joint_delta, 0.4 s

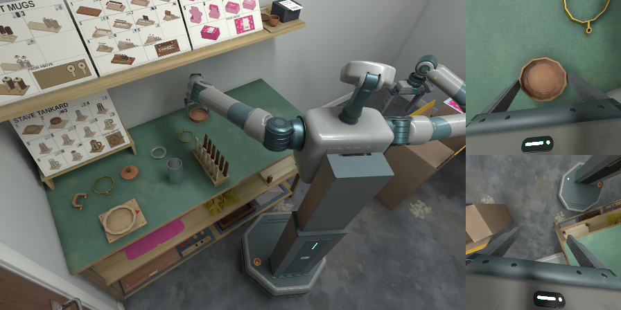R joints 50 89 -24 136 -71 108 -131, 337 -447 356, 0 0 -100, 0 100 0, 128. L joints 83 44 -117 47 110 -63 11, 700 552 28, 0 0 -100, -20 98 0, 128. Torso joints 813. Base. Camera -603 512 1226, 62 -10 -78, -9 -99 6

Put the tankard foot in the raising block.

L499499501498500500499460 B500500500
